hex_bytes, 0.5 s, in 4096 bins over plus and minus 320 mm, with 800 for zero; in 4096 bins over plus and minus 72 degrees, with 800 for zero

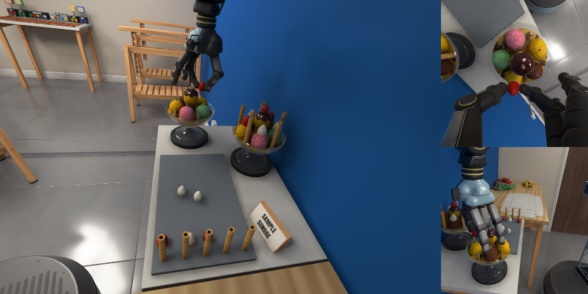R -36 248 709, 0 100 0, -90 0 44, 21, tips 0 -26 176, 30 95 176, 0 19 178, -30 95 176. Camera 462, 7 59 81, 99 -12 0

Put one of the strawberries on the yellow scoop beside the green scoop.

7FB8028AE800800800F49800800800800800800800800800800800800
